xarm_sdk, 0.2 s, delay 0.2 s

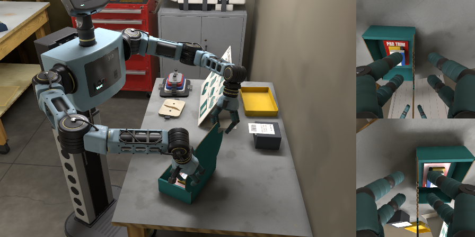R 581 -141 979, -1 34 -94, -100 0 1, 30, tips 18 -23 131, 19 23 131, -19 23 132, -19 -23 131. L 578 145 1006, -1 -34 -94, 100 3 -2, 33, tips 19 24 131, 19 -25 132, -19 -26 132, -19 26 132. Base. Camera 983 -893 1826, -42 70 -58, 86 50 -1
right.set_servo_cartesian([580.6, -140.5, 979.2, 179.3, 20.1, -90.2])
right.set_gripper_position(228)
right.move_thumb(18.3, -23.2, 131.5)
right.move_index(18.6, 23.0, 131.3)
right.move_middle(-18.6, 23.0, 131.5)
right.move_ring(-18.6, -23.1, 131.2)
left.set_servo_cartesian([578.1, 145.4, 1006.1, -178.9, 19.7, 92.1])
left.set_gripper_position(252)
left.move_thumb(18.7, 24.0, 131.2)
left.move_index(18.6, -25.3, 131.5)
left.move_middle(-18.6, -25.9, 131.7)
left.move_ring(-18.6, 25.9, 131.8)
base.move(0.0, 0.0, 0.0)

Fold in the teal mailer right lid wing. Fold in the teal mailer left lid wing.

right.set_servo_cartesian([581.0, -140.7, 978.2, 179.2, 20.1, -90.2])
right.set_gripper_position(227)
right.move_index(18.6, 22.9, 131.4)
right.move_middle(-18.6, 22.7, 131.9)
right.move_ring(-18.6, -22.8, 131.5)
left.set_servo_cartesian([578.7, 140.8, 991.1, -179.0, 19.7, 92.1])
left.set_gripper_position(231)
left.move_thumb(18.7, 22.8, 130.6)
left.move_index(18.6, -23.3, 130.5)
left.move_middle(-18.6, -23.9, 130.7)
left.move_ring(-18.6, 23.9, 130.8)
base.move(0.2, 0.0, 0.0)
